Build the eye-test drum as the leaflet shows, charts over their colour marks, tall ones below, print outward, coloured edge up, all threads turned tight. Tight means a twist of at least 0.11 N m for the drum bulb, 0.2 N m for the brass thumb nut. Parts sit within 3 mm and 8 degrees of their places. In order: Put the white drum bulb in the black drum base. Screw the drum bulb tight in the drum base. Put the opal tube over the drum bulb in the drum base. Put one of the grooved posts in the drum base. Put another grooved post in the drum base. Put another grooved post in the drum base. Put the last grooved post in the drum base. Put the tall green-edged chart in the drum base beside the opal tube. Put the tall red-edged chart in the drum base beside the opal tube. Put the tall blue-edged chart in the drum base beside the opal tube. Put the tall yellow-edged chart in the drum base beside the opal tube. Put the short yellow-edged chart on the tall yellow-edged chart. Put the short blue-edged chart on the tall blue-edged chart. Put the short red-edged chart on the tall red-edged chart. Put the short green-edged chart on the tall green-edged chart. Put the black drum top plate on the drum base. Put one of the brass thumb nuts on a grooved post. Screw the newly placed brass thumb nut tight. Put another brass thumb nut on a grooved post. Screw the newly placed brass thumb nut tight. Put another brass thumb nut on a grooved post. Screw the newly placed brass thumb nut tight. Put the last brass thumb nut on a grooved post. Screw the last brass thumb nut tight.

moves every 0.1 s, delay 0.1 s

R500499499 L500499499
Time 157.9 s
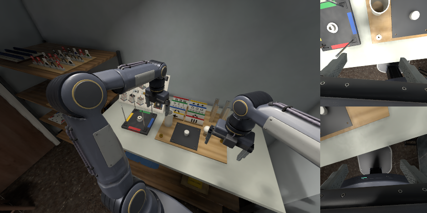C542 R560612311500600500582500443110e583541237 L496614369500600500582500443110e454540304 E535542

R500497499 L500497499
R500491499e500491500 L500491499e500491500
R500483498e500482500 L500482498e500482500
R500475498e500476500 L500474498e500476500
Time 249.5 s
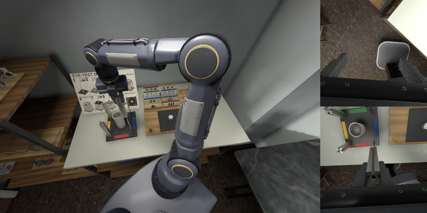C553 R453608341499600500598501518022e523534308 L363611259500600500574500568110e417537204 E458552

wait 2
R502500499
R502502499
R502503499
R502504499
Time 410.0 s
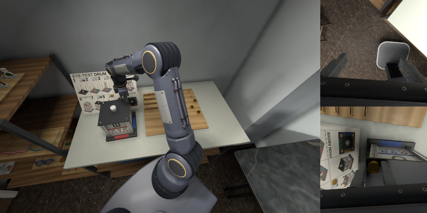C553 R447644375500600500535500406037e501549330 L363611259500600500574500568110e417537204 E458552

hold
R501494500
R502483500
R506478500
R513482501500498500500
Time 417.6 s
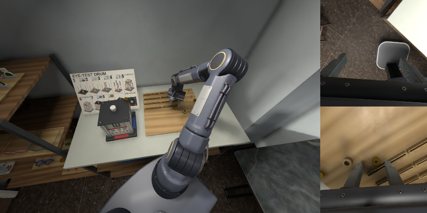C553 R526672387500600500404500528046e555560337 L363611259500600500574500568110e416537204 E458552

R501514508500473500500
R501513507500482500500
R501509505500490500500
hold
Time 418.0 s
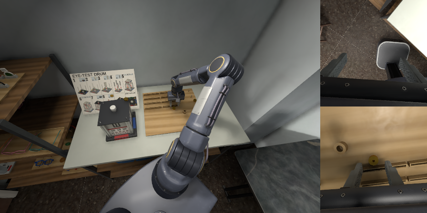C553 R526678390500600500401500489046e557567341 L363611259500600500574500568110e416537204 E458552

hold
hold
hold
R500509499
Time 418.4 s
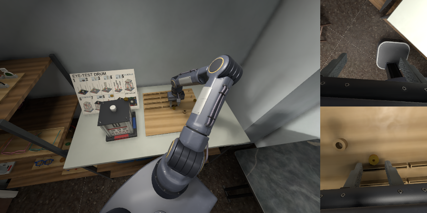C553 R526679391500600500401500486046e558568342 L363611259500600500574500568110e416537204 E458552

R500518499
R500523499
R500519499500500500468e503514508
R500512499
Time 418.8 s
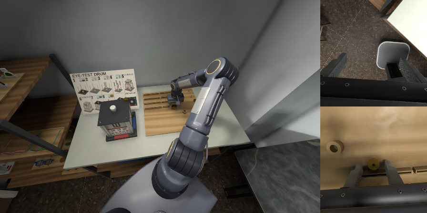C553 R527686391500600500401500486046e557571345 L363611259500600500574500568110e416537204 E458552

R501505499
hold
R500500498
hold
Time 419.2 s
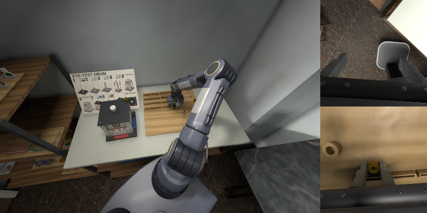C553 R527688391500600500401500486025e558574346 L363611259500600500574500568110e416537204 E458552

hold
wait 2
R499486498
R497472497500499500500
R489458494501497500500
